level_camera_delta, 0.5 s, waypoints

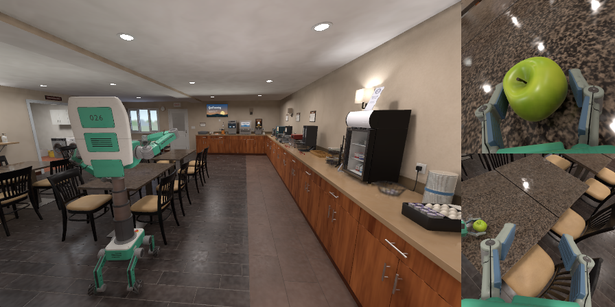R -1028 320 2063, -43 52 74, 87 2 49, 60. L -1399 763 2123, 28 45 85, 87 26 -43, 78. Base. Camera 1556, 0 19 98, 100 0 0

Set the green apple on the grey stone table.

R500500500501499500500 L497493491499500500518 B500501500
